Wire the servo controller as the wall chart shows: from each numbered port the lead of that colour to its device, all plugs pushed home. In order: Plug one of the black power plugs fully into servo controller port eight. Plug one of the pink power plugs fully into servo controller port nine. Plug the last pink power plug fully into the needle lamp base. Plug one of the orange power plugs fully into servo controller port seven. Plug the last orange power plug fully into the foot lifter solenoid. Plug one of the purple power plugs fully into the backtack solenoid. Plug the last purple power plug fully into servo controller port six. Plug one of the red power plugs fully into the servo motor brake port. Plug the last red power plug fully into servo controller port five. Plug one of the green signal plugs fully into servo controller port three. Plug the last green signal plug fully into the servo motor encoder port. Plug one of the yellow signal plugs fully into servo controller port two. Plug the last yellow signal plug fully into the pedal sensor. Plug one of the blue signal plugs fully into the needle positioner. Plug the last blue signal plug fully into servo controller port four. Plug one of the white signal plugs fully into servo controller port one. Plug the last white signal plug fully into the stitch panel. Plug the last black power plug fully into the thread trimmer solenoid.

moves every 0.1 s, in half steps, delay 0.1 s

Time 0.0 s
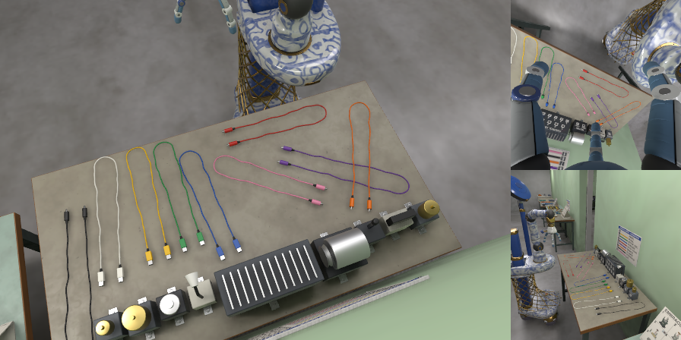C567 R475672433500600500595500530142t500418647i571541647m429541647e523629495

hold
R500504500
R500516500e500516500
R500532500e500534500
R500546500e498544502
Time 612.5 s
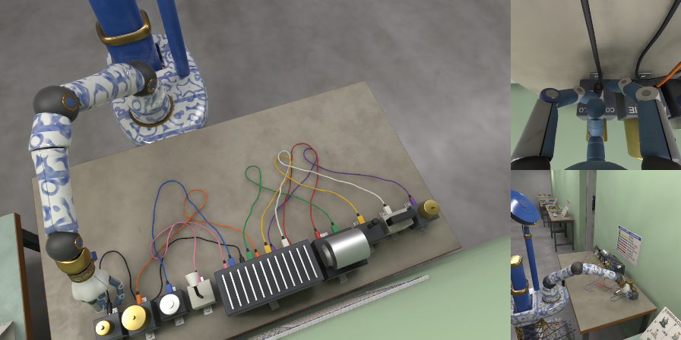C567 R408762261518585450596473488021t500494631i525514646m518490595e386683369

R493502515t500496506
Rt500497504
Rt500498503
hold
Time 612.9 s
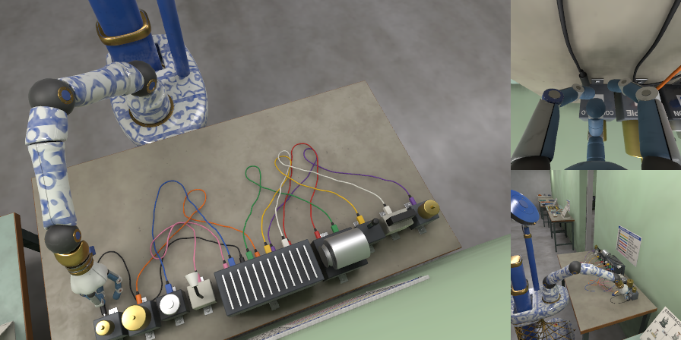C567 R407762264518584449596473489024t500489640i525514646m518490595e385681372

Rt500504501i497498500
Rt500507500i485492499
Rt500506500i483490497
Ri482490495
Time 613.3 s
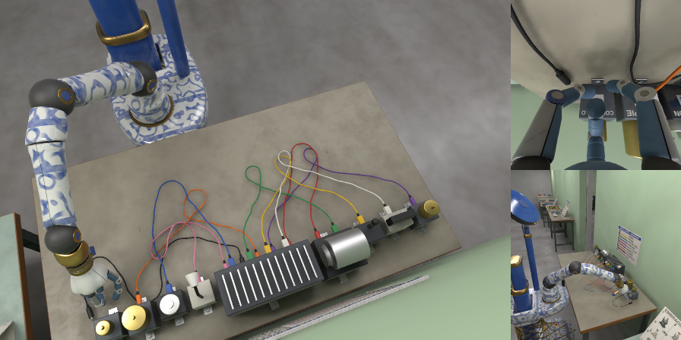C567 R407762264518584449596473489019t500492642i521512647m518490595e385682372

Ri485491494
hold
hold
Rt500501500
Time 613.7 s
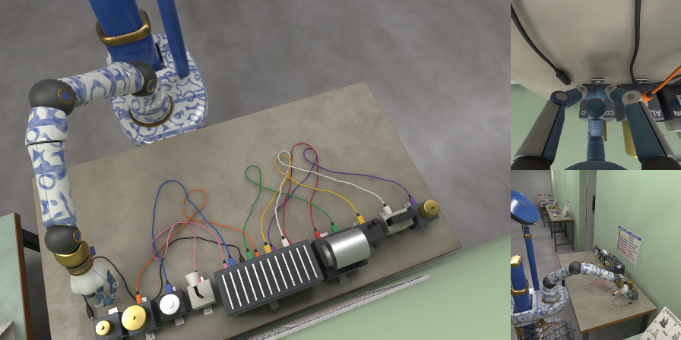C567 R407762264518584449596473489007t500493643i506504644m518490595e385682372

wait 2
R491490511500498500500t500503491i498499488m483510533
R477480520500494500500t500494492i503502489m477513534
R455472519500488500500t500488493i508505490m470517529
R443474512500482500500t500485497i512506495m474515512
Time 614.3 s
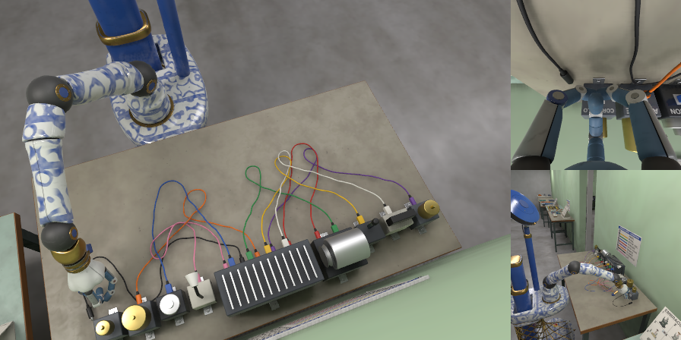C567 R404760266519584449596473491000t500493637i507505637m507496620e383680374

R438494497500478500500t500489498i510505498m481512507
R443514484500478500500t500494498
R466526480
R489524485500494500500
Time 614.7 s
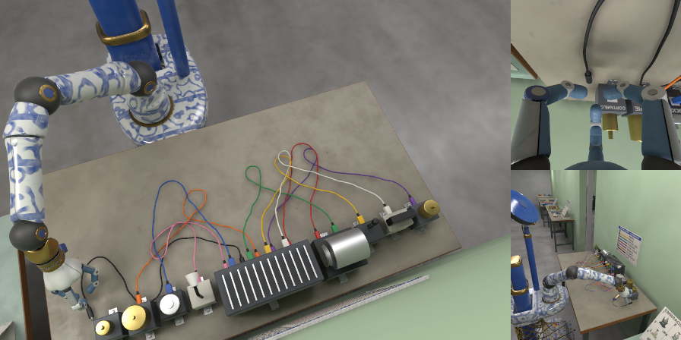C567 R392759266526584453596473505028t500477633i518511632m482511632e373686375

R501516492500498500500
hold
hold
hold
